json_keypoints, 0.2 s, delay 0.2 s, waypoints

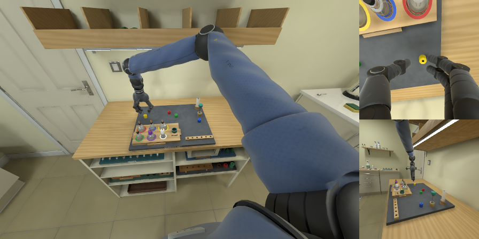R 930 -32 109, 11 -1 -99, 46 89 4, 38, tips 0 -31 176, 15 29 178, -15 30 178. Base. Head -20 41. Camera 137 -33 676, 70 -26 -66, -34 -94 0
{"arm": {"points": [916.3, -31.1, 227.7, 916.5, -58.2, 107.3, 943.2, -6.8, 109.7], "thumb": [0.0, -31.0, 176.5], "index": [15.2, 29.4, 177.9], "middle": [-15.2, 29.7, 178.3]}, "base": [0.0, 0.0, 0.000], "head": [-0.352, 0.718]}

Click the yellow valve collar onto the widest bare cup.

{"arm": {"points": [949.9, -32.2, 201.1, 940.8, -56.8, 80.5, 967.4, -5.7, 81.8], "thumb": [0.0, -31.2, 176.5], "index": [15.2, 29.1, 177.9], "middle": [-15.2, 29.8, 178.3]}, "base": [0.1, 0.1, 0.001]}
